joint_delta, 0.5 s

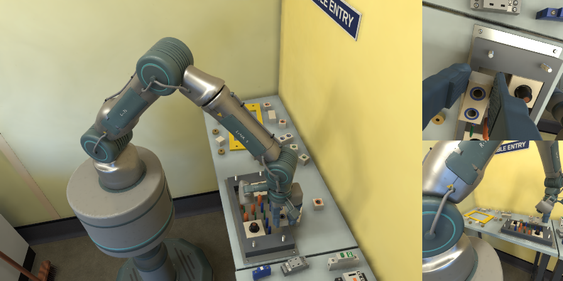R joints 49 38 100 0 42 -118, 400 -429 103, 0 0 -100, -93 36 0, 29. Torso joints 234. Base. Camera 40 -889 973, 27 69 -67, 89 -45 -11

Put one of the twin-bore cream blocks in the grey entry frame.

R514477566497464463471 B500500500
